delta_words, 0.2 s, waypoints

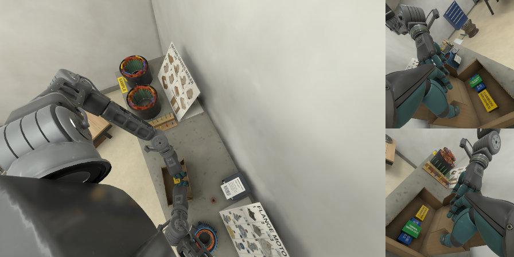R -46 856 -2, 23 97 13, -17 -9 98, 42, tips 16 18 124, 21 75 125, 4 75 125, -13 76 122. L -74 858 108, 26 96 -1, -33 10 94, 43, tips 16 -18 125, 21 -76 125, 4 -75 125, -14 -76 122. Base. Head 55 69. Camera 1028, 0 93 36, 100 0 0

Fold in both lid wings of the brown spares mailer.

R right 7 down 6 near 33 tipnear 12 ccw 8 tipright 3 close 5t501504500m500500500r500500500 L left 8 down 2 away 32 tipaway 12 cw 7 tipleft 3 close 5t501495500i500500500m500499500r500500500 B500500500
